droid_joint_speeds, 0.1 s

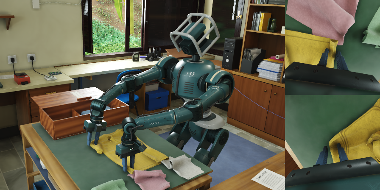R joints 82 0 -92 30 81 -73 -58, 664 -78 36, 19 -1 -98, -98 1 -19, 30. L joints 82 20 -93 44 89 -81 -66, 623 210 29, 0 0 -100, 100 -1 0, 26. Torso joints 343. Base. Camera 1245 1151 764, -56 -76 -32, -81 58 3

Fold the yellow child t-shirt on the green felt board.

[0.00, 0.02, 0.00, 0.04, 0.00, 0.00, 0.02, 0.72, 0.00, 0.00, 0.00, 0.00, 0.00, 0.00, 0.00, 0.77, 0.000, 0.000, 0.000, 0.00]
